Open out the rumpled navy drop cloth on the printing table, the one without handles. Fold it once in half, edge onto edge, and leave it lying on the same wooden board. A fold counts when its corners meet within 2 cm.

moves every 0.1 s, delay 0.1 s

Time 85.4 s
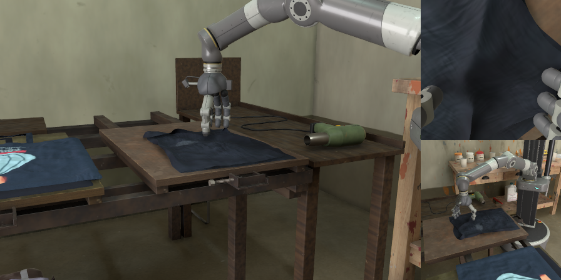C513 R503565593500600501528499596112t500431676i530567678m500567678r470567678e562473517

R501506500
hold
hold
hold
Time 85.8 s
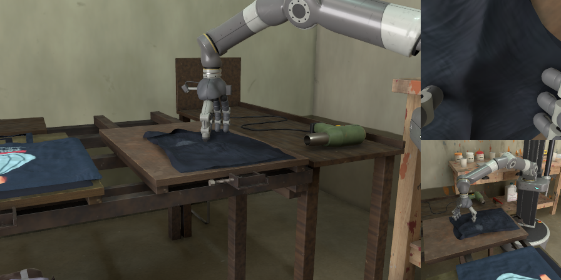C513 R502568593500600502528498596112t500431676i530567678m500567678r470567678e562474517

R500501500
R500503501
R500505500
R500506500
R500506500
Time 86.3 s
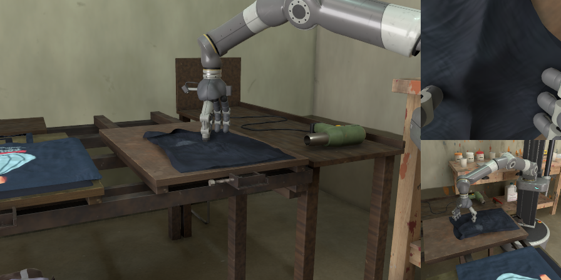C513 R502568593500600502528498596112t500431676i530567678m500567678r470567678e562474517

hold
hold
R500506500
R500507500500500499500t500500501r500501500
R500507500499500500500
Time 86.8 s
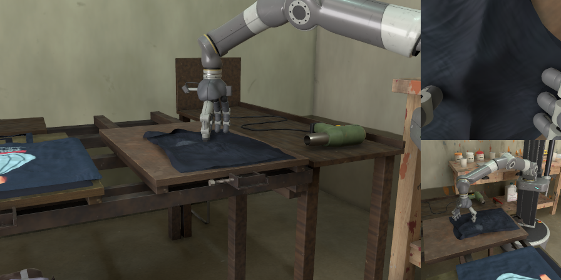C513 R502568593500600501528499596113t500431676i530567678m500567678r470567678e562475518

R500508500
R500508499499500500500
Rr500501501
hold
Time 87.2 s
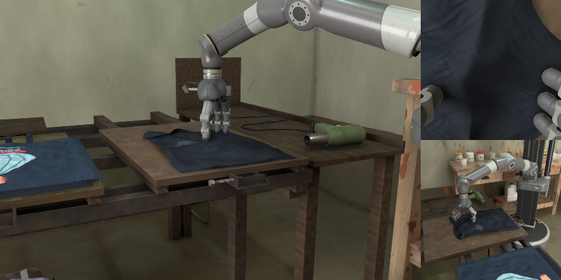C513 R502568593500600500528500596113t500431676i530567678m500567678r470567678e562476518

hold
Rm500500501
R501508500t500491500i500508500m500510501r500510500
R501508502t500488499i500509500m500513500r500513500
R501508503t500488499m500513500r500513500
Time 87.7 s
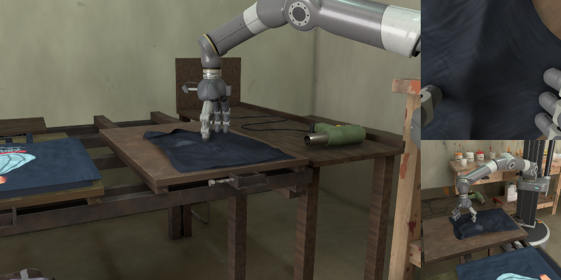C513 R502568593500600501528499596121t500427676i530572678m500572679r470572679e562476518

R501507503t500491499m500508499r500508499
R501507502t500493499i500502500m500506499
R502507502m500504499
R502507503t500496499r500501499
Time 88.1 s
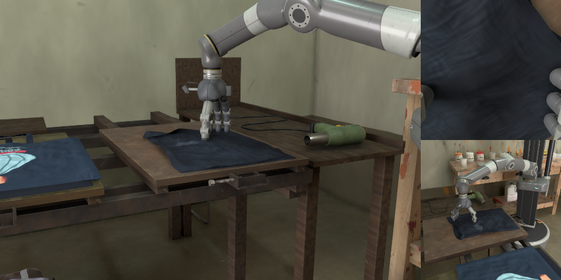C513 R503569594500600501528499596136t500419676i530577678m500579678r470581678e562477519

R502507503t500500499r500502500
Rt500508501i500498500m500499500r500498500
R502507502t500514503i500495501m500496501r500495502
Rt500517503i500493501m500494502r500493502
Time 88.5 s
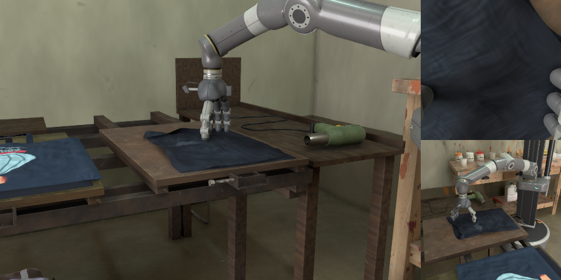C513 R503569595499600501528499596134t500420675i530576678m500578678r470580678e563477519

Rt500514502
Rt500510502m500496501
Rt500506501i500499500r500497500
Rt500504501m500497500
Rt500502500i500501500m500498500r500499500
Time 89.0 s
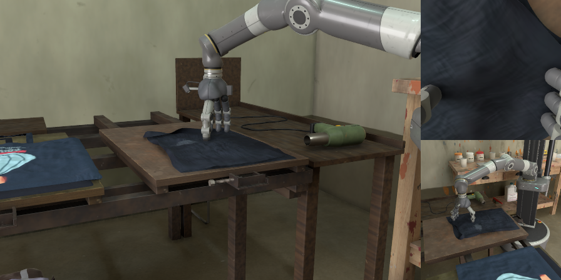C513 R503568596499600500528500596124t500429677i530571679m500576679r470576679e563478520

Rt500500501i500502500m500499500
R502508501t500493500i500507500m500503500r500504500
R502508502t500486500i500512500m500508500r500508500
R502508503t500488499i500512499m500509499r500509499
R502508503t500489498i500510499m500508499r500507499
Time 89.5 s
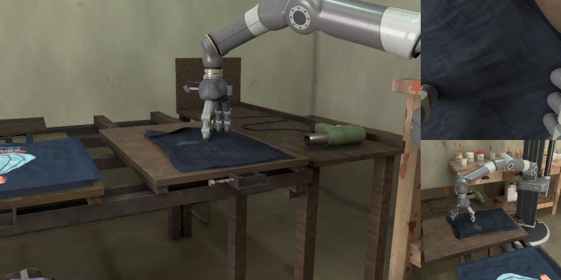C513 R503568596499600500528500596136t500421678i530580679m500581679r470581679e563478520

R502508503t500489497i500507498m500506499r500505499
Rt500489497i500505499r500505499
Rt500491497
Rt500493498
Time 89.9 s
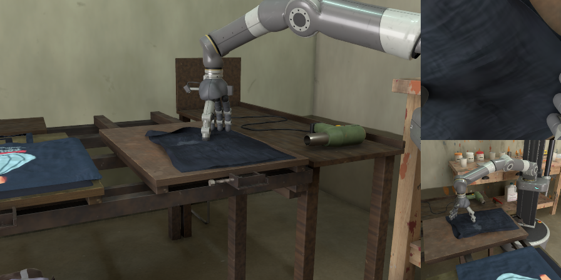C513 R504569597500600500528500596151t500412676i530588678m500587678r470585679e563479521

Rt500495498i500499500
Ri500498500
Rt500499499m500501500
Ri500498500r500503498
Rt500501500
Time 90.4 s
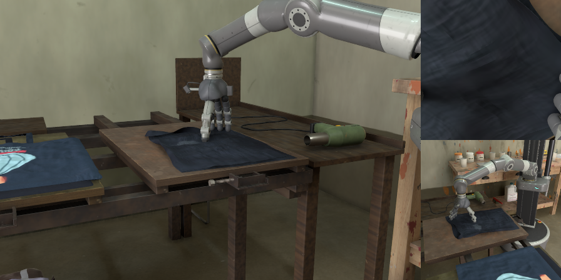C513 R504569597500600501528499596152t500408674i530587677m500587678r470586678e563479521

R501507501499500500500t500501501i500498501m500500501
R501507500500500500500t500502501m500499500
R501507500500500500500t500503502r500500501
R501508500501500499500t500504502r500498501
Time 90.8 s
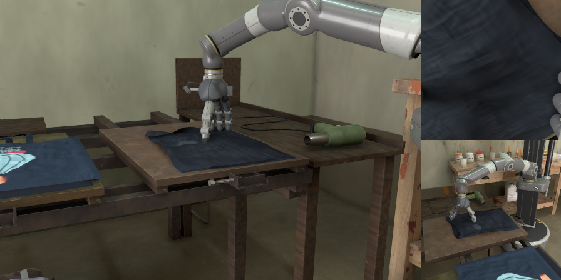C513 R504569597500600502528498596152t500408674i530586678m500586678r470588677e563478520

Rt500505503r500497501
Rt500506503
Rt500507503
hold
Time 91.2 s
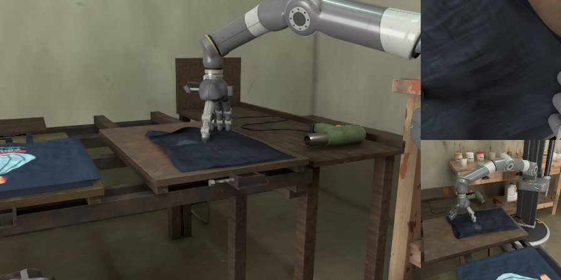C513 R504569597500600501528499596152t500409675i530586678m500586678r470586678e563478521

Rt500508503
Rt500503503i500506500m500506500r500505501
R501508502
R501508503t500502502i500506499m500506500r500504500
R501509502t500503502i500501500
R501509502i500499500m500501500
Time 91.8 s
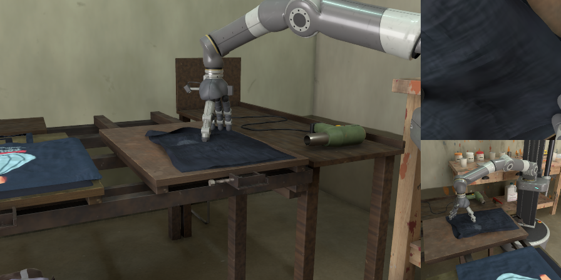C513 R504569598500600501528499596152t500408676i530592678m500593678r470591678e563479521

Rt500505502m500499500
Rt500505503
Ri500499500m500499500
Rm500498500
